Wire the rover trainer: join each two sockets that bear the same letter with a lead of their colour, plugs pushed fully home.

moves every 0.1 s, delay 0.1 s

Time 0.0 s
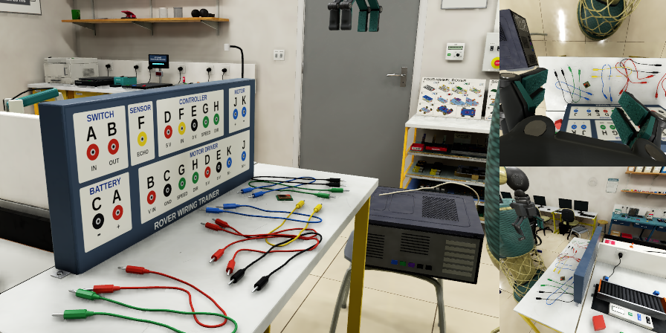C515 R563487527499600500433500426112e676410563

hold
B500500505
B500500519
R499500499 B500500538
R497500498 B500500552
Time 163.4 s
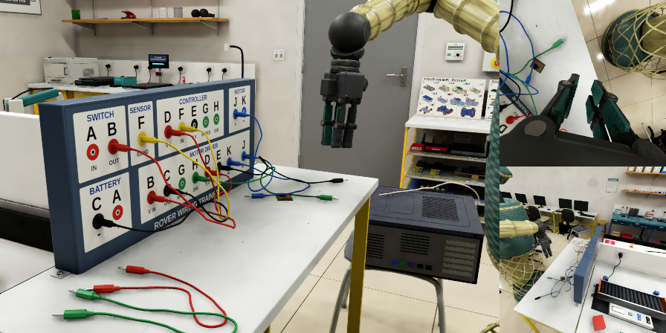C515 R555546512493600493556498417024e637460601

R515493535503461500500e538521513
R514493533502462500500e536520511
R513493531502462500500e533518509
R512493530503461500500e530515507
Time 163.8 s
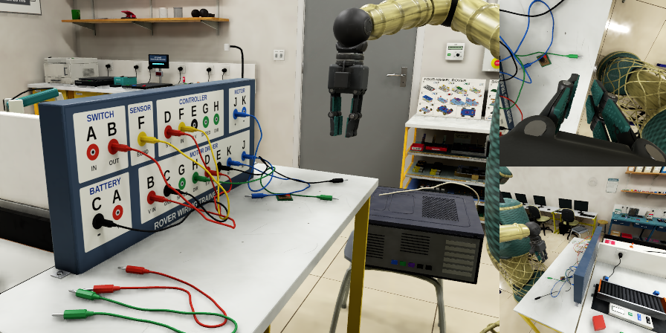C515 R561542526496600493593501462024e654469607

R511493529503461500500e527515505
R511492528502461500500e526515504
R512492526502462500500e524514503
R512492523502462501500e523513502
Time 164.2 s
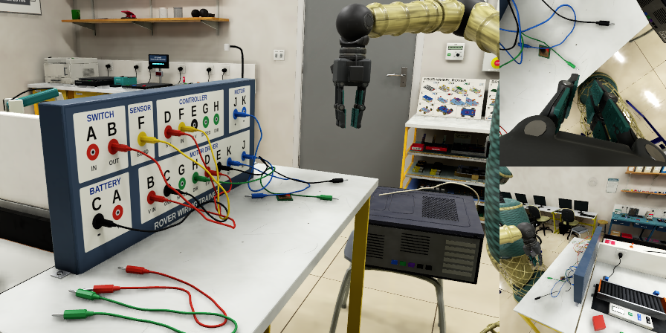C515 R566539539499600495598502519024e666476608

R512492521502462501500e523513502
R513492520503462500514
R514492519503462500500
R515492518502462500500
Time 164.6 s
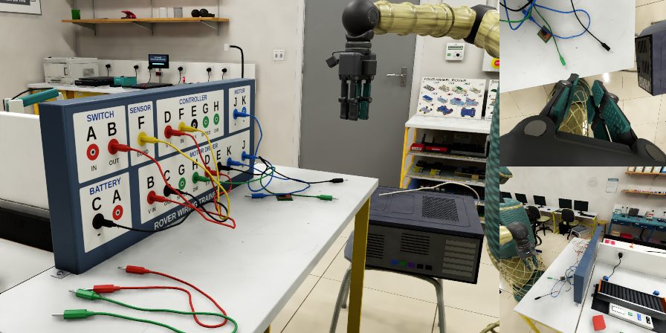C515 R572536548500600498572502569038e675481609

R516492517501461500500
R517493516501462500500
R516495514501465500500
R515497513501468500500
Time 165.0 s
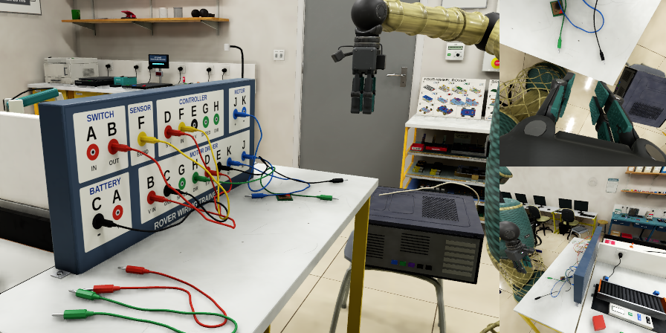C515 R579533555500600499524501597038e686487608

R507506512501476500500
R498518511501484500500
R487530511501491500500e494509503
R480538511500496500500
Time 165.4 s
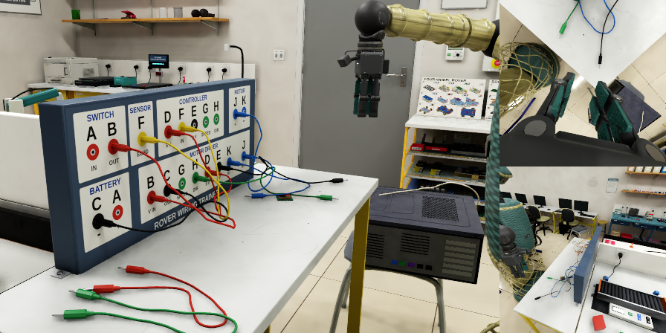C515 R579540560499600500497500600038e688491608

R477543511
R476544511
R475544511
R475543511
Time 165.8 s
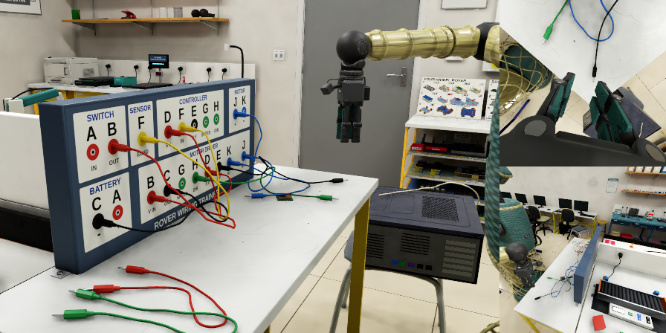C515 R569559566500600500496500600038e679492610

R476542510
R478539509e476505503
R482533508e482508503
R486525506
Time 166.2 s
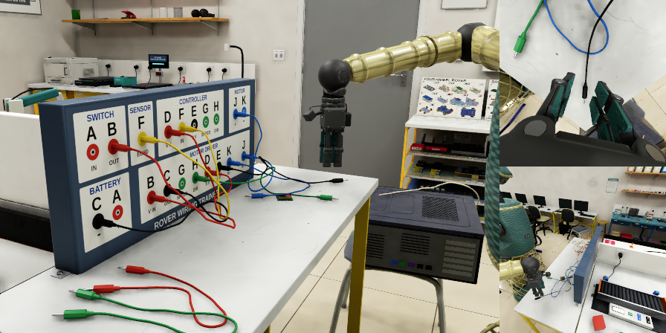C515 R559576570500600500496500600038e669493612

R491516503
R494508501
R498502500
hold
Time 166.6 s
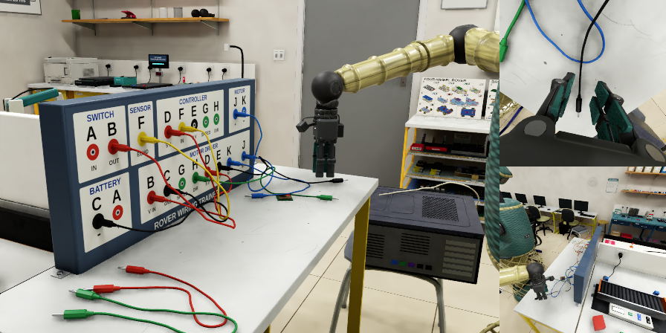C515 R557581571500600500496500600038e665494612

hold
hold
R502502499500498500487
R505505500500496500500
R509508500500495500500
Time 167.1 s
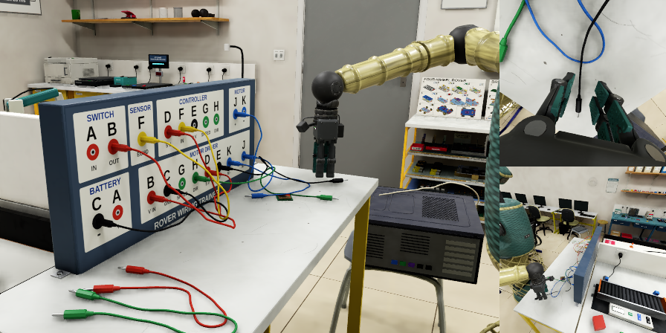C515 R557582571500600500494500600033e666494612

R510511500500493500500
R508511500500495500500
R504509500500498500500
R501506500500499500500
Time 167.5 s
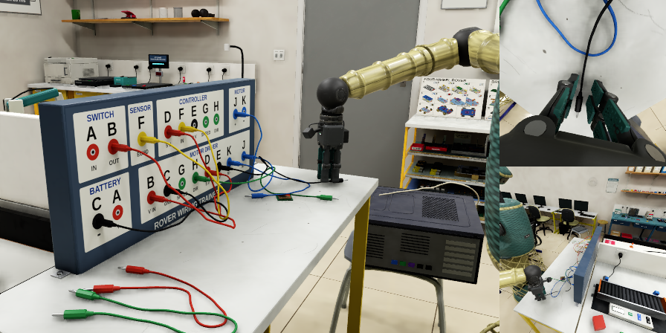C515 R561586572499600500487500599025e669496612

R500503500500499500475
hold
R500501499
hold
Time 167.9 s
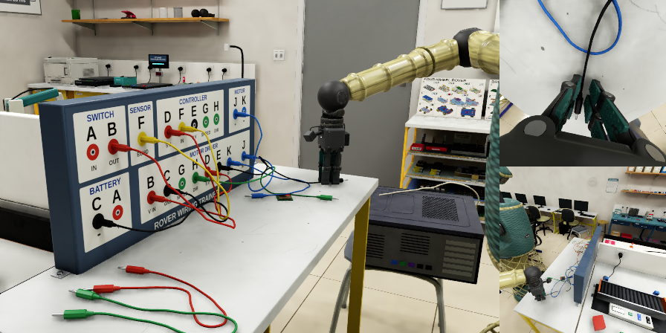C515 R561587572499600500486500599012e669496612

R500500499
R500496499
R499489499500501500500
R499476499501502500500
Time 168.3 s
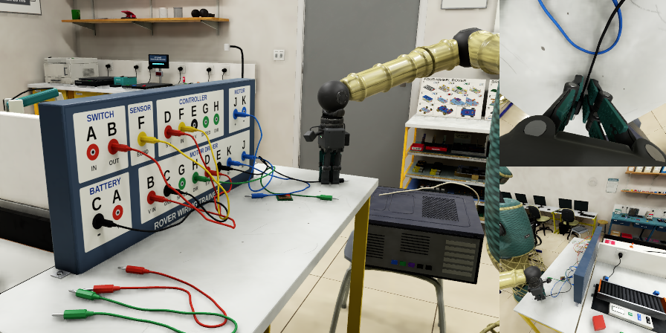C515 R561586572499600500486500599011e669496612

R498464499501504500500
R494456498500510500500e503490499
R490453498500518499500e495488499
R486451497500526499500
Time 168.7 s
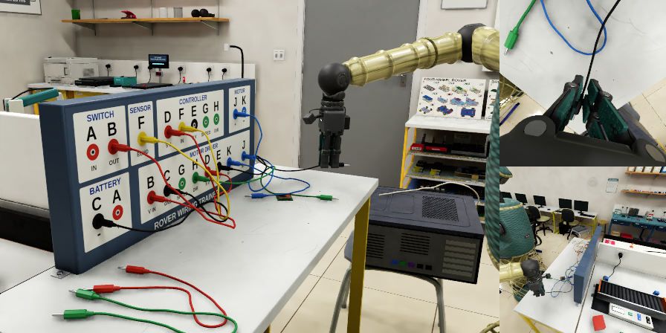C515 R559570571499600501498499600011e670491611

R483451496500532500500
R483450495500536500500
R484449494500538500500e486480497
R485449493500539500500
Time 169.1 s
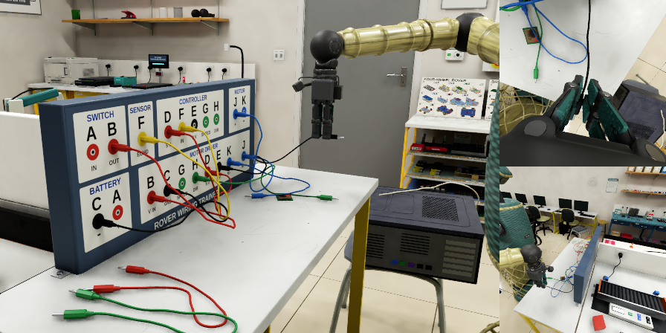C515 R553548570499600500545500589011e664482610

R486449493500539500500
R488449492500538500500
R489448489500539500500e487474493
R490449488500539500500e487474492
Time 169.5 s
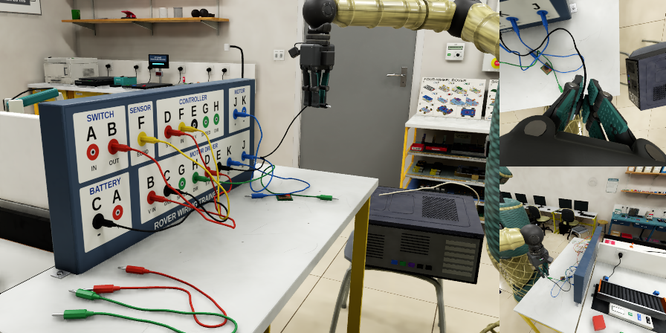C515 R547526567499600500587501549011e659471607

R489451487500539500500e486472490
R488458483500539500500e484472489
R486466479500539500500
R483478474500539500500
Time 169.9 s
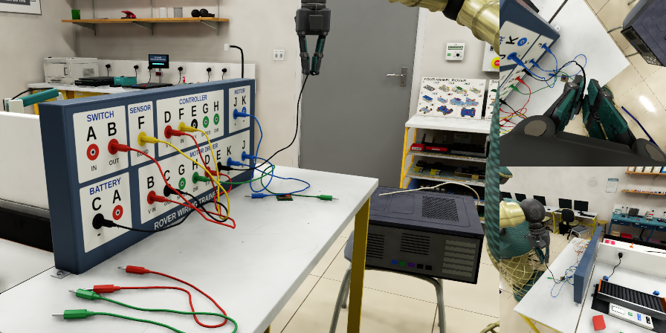C515 R542506560499600501600501492011e652458602

R480489470500539500500
R476502465500539500500e469477485
R473513462499539500500e465481485
R470520460499538501500e462482483
